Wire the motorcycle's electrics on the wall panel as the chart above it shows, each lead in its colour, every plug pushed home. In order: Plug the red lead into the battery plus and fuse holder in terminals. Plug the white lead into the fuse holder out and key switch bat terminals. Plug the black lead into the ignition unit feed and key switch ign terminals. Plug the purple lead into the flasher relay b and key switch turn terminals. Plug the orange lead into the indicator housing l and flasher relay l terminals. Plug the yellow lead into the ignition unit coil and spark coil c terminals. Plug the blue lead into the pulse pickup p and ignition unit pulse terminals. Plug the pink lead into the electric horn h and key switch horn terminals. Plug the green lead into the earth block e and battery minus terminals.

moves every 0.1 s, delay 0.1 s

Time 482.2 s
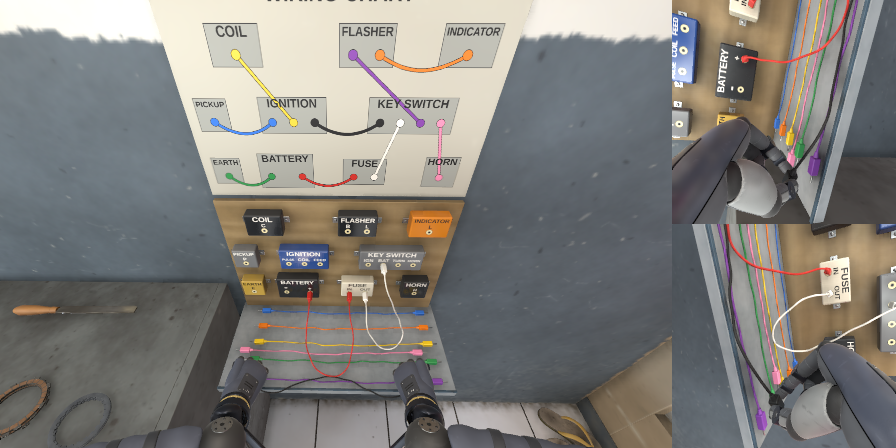C539 R546668316553578533455493589001t515535624i516556626m507545563r490543556l478542551e608612260 L447668317453580536453511413000t515463623i516441624m507455563r490457556l478458551e384607257 E500539

R475465501501483501500t501512497i502487496 L538465501503517497500
R473463505502483502500t501511497i502489496e505488515 L539464503503517497500t501492498i501508498e503495516
R475464507502482502500t501508498i502491497 L538464506503517496500t501494498i500506498
R477467511502482502500t501509498m500500501r500499501l501499501 L535466510503518496500t501496499i500504499
R480469514502482502500t501510497i501490496 L531469513503518496500m500500501r500500501
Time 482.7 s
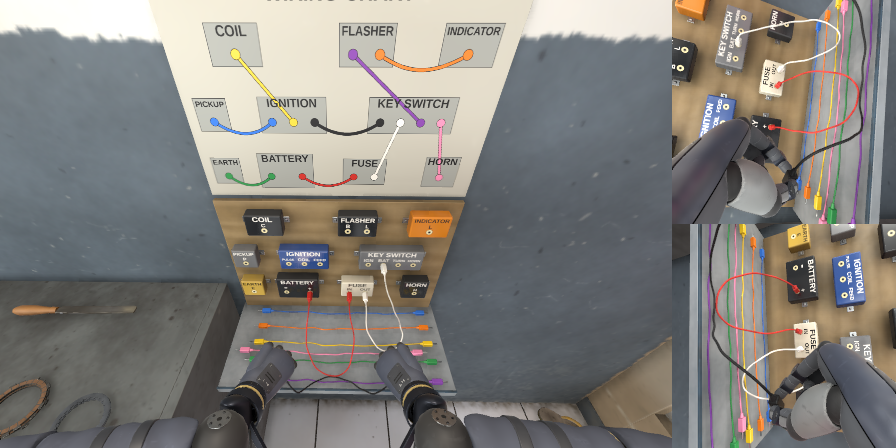C539 R532649318537579550429489570002t514534625i516556626m507545563r490543556l478542551e611606265 L467649319472580553429520432001t515464624i516441625m507455563r490457556l478458551e384604262 E500539

R482471516502481502500i501491497 L527471516504518496500t501494498i501506498l501500501
R484472519502481502500i501490497 L525472519504519496500t501493498i501507498l501500500
R484473521502481503500t502512497i502488496 L524474520503519496500t501491497i501509497
R487476524501482503500t502513496i503486495r500501499l500500499 L521477523503518496500t501490497i501510497m500500499r500500499e498477521
R491481529501482502500t502514496i503484495m500500499 L516481529503517496500t501489496i502511496
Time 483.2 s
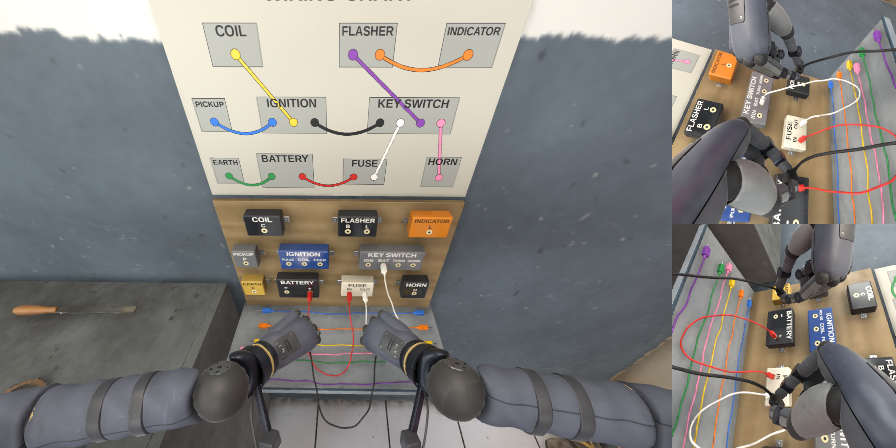C539 R522634328515577562410484541001t514535625i516557626m507545564r490542557l478541552e615595273 L482634328497577563412528461000t515464624i516441625m507455564r490457557l479458551e384596271 E500539

R495485535502483502500t502516495i502484494e506469516 L510485536503516496500t502488496i502512496
R498489541502484502500i502483493 L505490542503516497500
R501492545501485502500l500501500 L501492545503515497500
R502494544501486502500 L500493544502514497500
R502494539501488502500i502484494 L500494539502512497500
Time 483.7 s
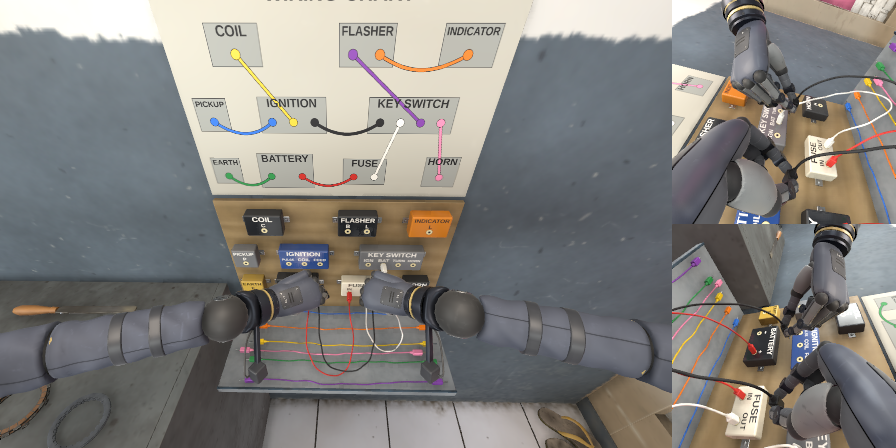C539 R519627348494576565403481513001t514535625i517556626m507545563r490543556l478542551e617579282 L487627349520573565407535490000t515463624i516441625m507455563r490457556l479458551e384583282 E500539

R501495529501491501500 L500495529502509498500t501489497i502511496
R501496518501495501500t503513496i501488496 L500497517501506498500t501493499i501507498
Rt503508498i501492497 L499498507t500496499i500504499
R500499500i501491497m500500501l501499501 Lm500500501r500500501l500500501
Rm500500502r500499501 Lm500500502
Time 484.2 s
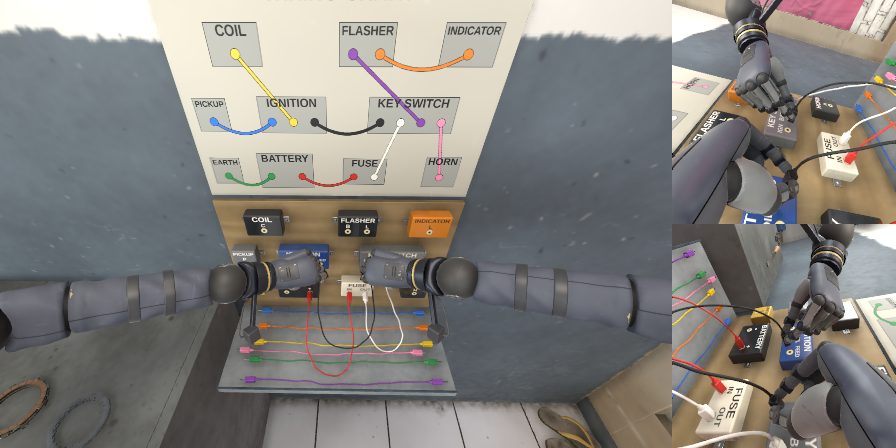C539 R519625359485574565402479501001t514534625i516556626m507545563r490543556l478542551e614567290 L488626360530571564407538502001t515464624i516441625m507455563r490457556l479458551e388572290 E500539

Li501505498l500501501
hold
hold
Lt501494499i501506499
hold
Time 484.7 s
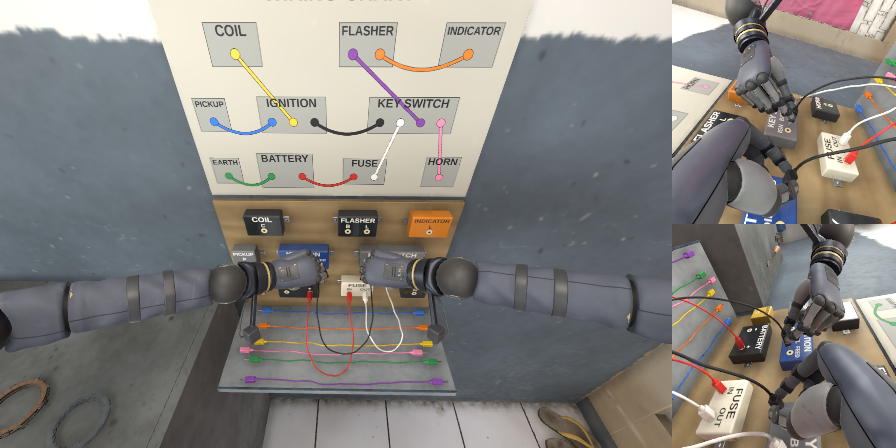C539 R519625359485575565402479502002t515534625i516557626m507545565r490542557l478541552e614567290 L488626360530571564407538501001t515464624i516441625m507455565r490457557l478459552e388572291 E500539

hold
Rt500509497m500499501r500500501l500500501
hold
hold
hold
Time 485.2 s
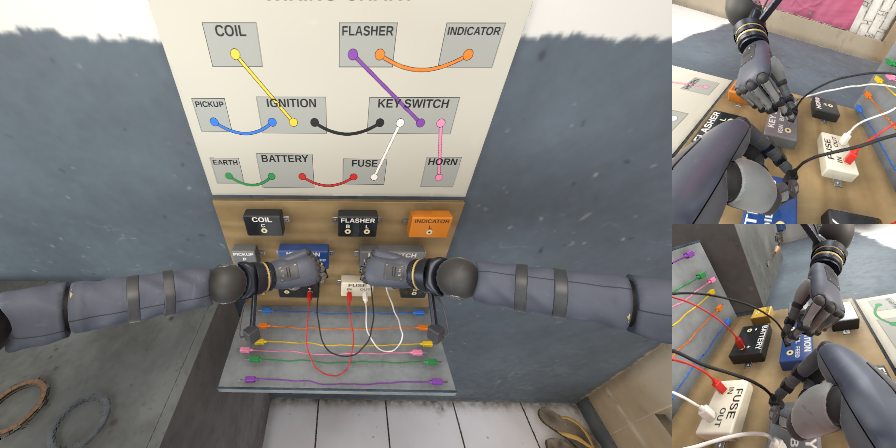C539 R519625359485575565402479502001t514534625i516557626m507544565r490542558l478541553e614567290 L488626360530571564407538501001t515464624i516441625m507455565r490457557l478459552e388572291 E500539

hold
R499500504499502500500 L500499502498500500500
R498499509497503500500 L500499506497500500500
R498499510497503500500 L500499508497500500500
R499499509499503500500 L499500508497500501500
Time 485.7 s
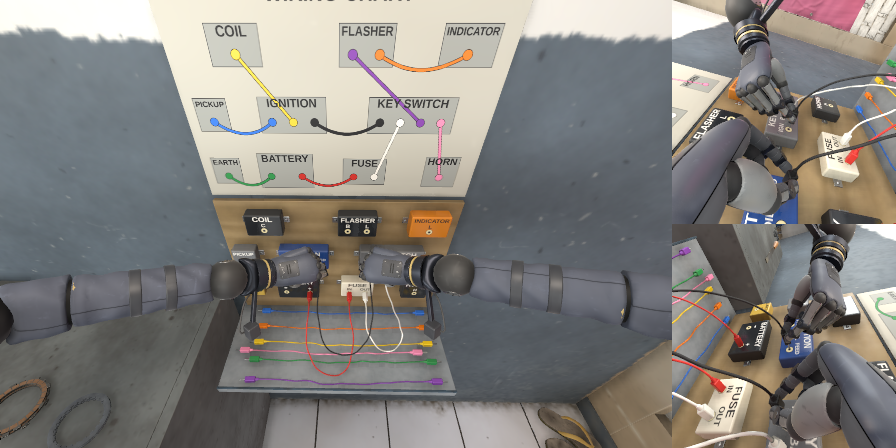C539 R519625361487576563402479505001t514534624i516557626m507544565r490542558l478541553e613566291 L488625361530573562407538500001t515464624i516441625m507455565r490457557l478459552e388570292 E500539

R500500506 L500500506
R502500505 L500500505
Rt501509498 L499500504t501493497i501507497
Rt501511497i502489496m499500499r500500499l500500499 Lt500491497i501509497m500500499
R500501503t501512497i502487496m499501498 Lt500490497i501510497r500500499l500499499
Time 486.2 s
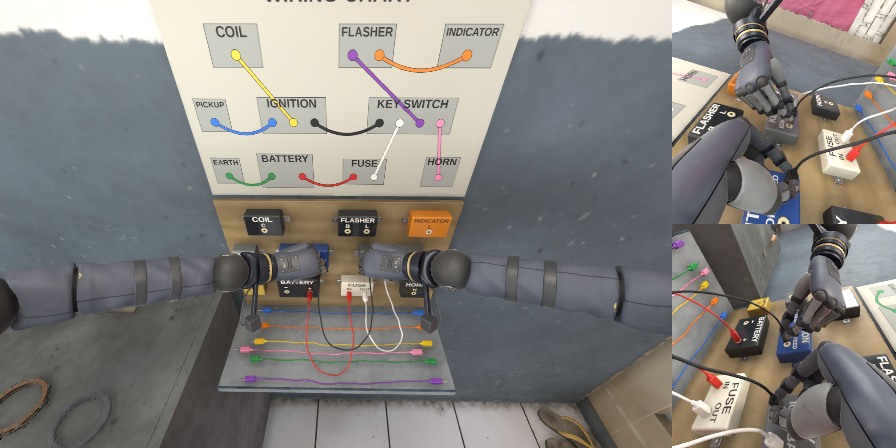C538 R519625364488576563402479507001t514534625i516557626m507544565r490542558l478541553e612566293 L487625364530574560407537500001t516464624i516441625m507455565r490457557l478459552e390567295 E500539

Rt501514496i502486495m500501498r499501498 Lt500489496i501511496
Rt501515495i502485494l500501499 Lt501487496i502512496m500500499
Rt501517494i502483493m500500499 Li502513495
Ri503484494
hold
